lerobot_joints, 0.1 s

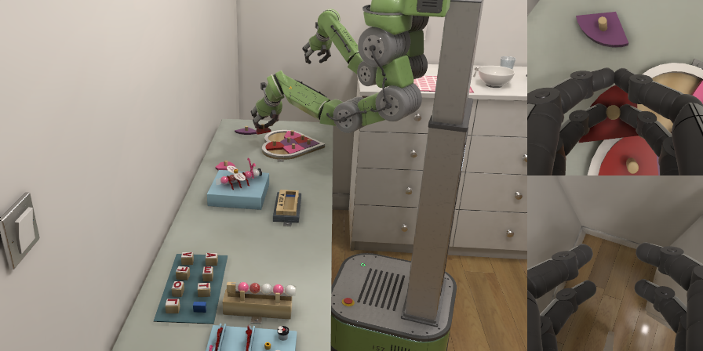R joints 34 -10 68 67 20 -105 140, 507 -559 213, 37 -53 -77, -82 -57 0, 35, tips 18 -26 146, 18 26 146, -18 26 147, -18 -26 147. L joints -21 -22 72 53 40 -79 84, 558 -61 91, 44 -47 -77, -74 -67 -1, 0, tips 18 5 146, 18 -8 146, -18 -14 147, -18 11 148. Torso joints 662. Base. Camera -197 1839 899, 33 -83 -45, -93 -36 -1
{"right_j1.pos": 34.5, "right_j2.pos": -10.0, "right_j3.pos": 67.7, "right_j4.pos": 67.0, "right_j5.pos": 20.0, "right_j6.pos": -104.7, "right_j7.pos": 139.9, "right_grip.pos": 28, "right_thumb_x.pos": 18.4, "right_thumb_y.pos": -25.9, "right_thumb_z.pos": 146.5, "right_index_x.pos": 18.4, "right_index_y.pos": 25.6, "right_index_z.pos": 146.4, "right_middle_x.pos": -18.4, "right_middle_y.pos": 25.6, "right_middle_z.pos": 147.0, "right_ring_x.pos": -18.4, "right_ring_y.pos": -26.1, "right_ring_z.pos": 147.0, "left_j1.pos": -20.9, "left_j2.pos": -22.4, "left_j3.pos": 72.3, "left_j4.pos": 53.2, "left_j5.pos": 40.4, "left_j6.pos": -79.4, "left_j7.pos": 84.2, "left_grip.pos": 0, "left_thumb_x.pos": 18.4, "left_thumb_y.pos": 5.5, "left_thumb_z.pos": 145.8, "left_index_x.pos": 18.4, "left_index_y.pos": -7.7, "left_index_z.pos": 145.9, "left_middle_x.pos": -18.4, "left_middle_y.pos": -13.8, "left_middle_z.pos": 147.1, "left_ring_x.pos": -18.4, "left_ring_y.pos": 11.0, "left_ring_z.pos": 147.5, "t1.pos": 661.6, "forward.pos": 0.0, "left.pos": 0.0, "turn_left.pos": 0.0}

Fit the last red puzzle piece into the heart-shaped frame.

{"right_j1.pos": 34.5, "right_j2.pos": -10.0, "right_j3.pos": 67.7, "right_j4.pos": 67.0, "right_j5.pos": 20.0, "right_j6.pos": -104.7, "right_j7.pos": 139.9, "right_grip.pos": 28, "right_thumb_x.pos": 18.4, "right_thumb_y.pos": -26.0, "right_thumb_z.pos": 146.5, "right_index_x.pos": 18.4, "right_index_y.pos": 25.5, "right_index_z.pos": 146.4, "right_middle_x.pos": -18.4, "right_middle_y.pos": 25.7, "right_middle_z.pos": 146.9, "right_ring_x.pos": -18.4, "right_ring_y.pos": -26.1, "right_ring_z.pos": 147.0, "left_j1.pos": -20.8, "left_j2.pos": -18.8, "left_j3.pos": 71.0, "left_j4.pos": 50.3, "left_j5.pos": 47.9, "left_j6.pos": -83.4, "left_j7.pos": 75.7, "left_grip.pos": 0, "left_thumb_x.pos": 18.4, "left_thumb_y.pos": 3.1, "left_thumb_z.pos": 144.7, "left_index_x.pos": 18.4, "left_index_y.pos": -4.4, "left_index_z.pos": 144.2, "left_middle_x.pos": -18.4, "left_middle_y.pos": -6.8, "left_middle_z.pos": 144.8, "left_ring_x.pos": -18.4, "left_ring_y.pos": 3.7, "left_ring_z.pos": 145.0, "t1.pos": 661.5, "forward.pos": 0.0, "left.pos": 0.1, "turn_left.pos": 0.0}
